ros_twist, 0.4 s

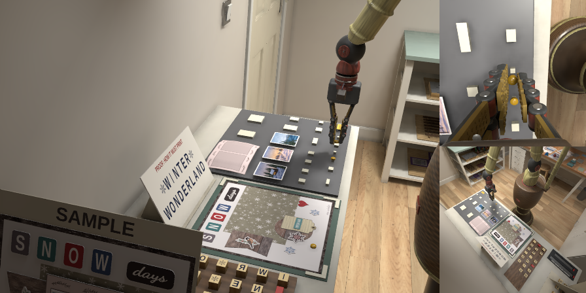R 447 -184 70, -1 0 -100, -100 1 1, 12. Base. Camera 415 1258 729, 24 -86 -45, -96 -29 4

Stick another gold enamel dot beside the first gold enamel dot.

twist: {linear: {x: 0.001, y: 0.152, z: 0.019}, angular: {x: 0.00, y: 0.00, z: 0.00}}
gripper: {position: 0.009}
cmd_vel: {linear: {x: 0.000, y: 0.000}, angular: {z: 0.000}}
